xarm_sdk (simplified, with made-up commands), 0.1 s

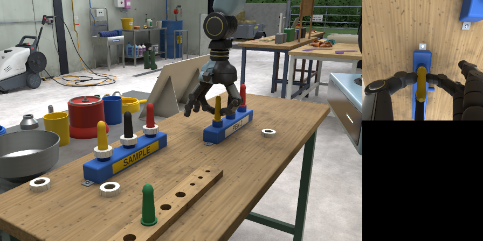R 474 -252 87, 0 0 -100, 94 -33 0, 14, tips 0 -22 157, 30 95 176, 0 15 159, -30 95 176. Base. Camera 349 837 425, 21 -93 -31, -98 -22 0
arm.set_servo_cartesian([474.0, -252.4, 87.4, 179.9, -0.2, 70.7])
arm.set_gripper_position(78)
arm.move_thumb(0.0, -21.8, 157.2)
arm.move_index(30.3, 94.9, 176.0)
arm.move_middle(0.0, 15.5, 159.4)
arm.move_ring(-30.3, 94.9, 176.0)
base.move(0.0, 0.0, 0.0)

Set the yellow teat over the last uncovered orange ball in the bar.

arm.set_servo_cartesian([474.0, -252.5, 86.3, 180.0, -0.2, 70.6])
arm.set_gripper_position(244)
arm.move_thumb(0.0, -47.4, 175.3)
arm.move_index(30.3, 92.4, 177.0)
arm.move_middle(0.0, 41.0, 177.0)
arm.move_ring(-30.3, 92.4, 177.0)
base.move(0.1, 0.0, 0.0)
